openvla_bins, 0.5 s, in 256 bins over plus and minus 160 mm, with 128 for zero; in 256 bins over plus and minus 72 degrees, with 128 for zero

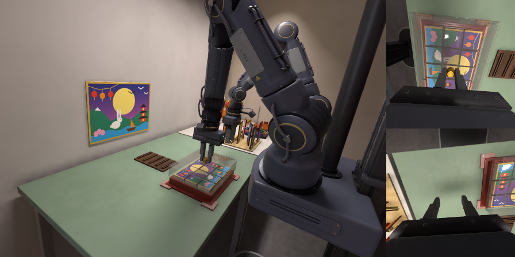R 181 54 924, -10 96 27, -52 19 -83, 53. L 49 118 725, -10 96 27, -85 -22 48, 19. Base. Camera 404, 10 -96 -27

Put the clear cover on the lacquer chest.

128 128 128 128 128 128 125 127 147 133 128 128 128 24 128 128 128
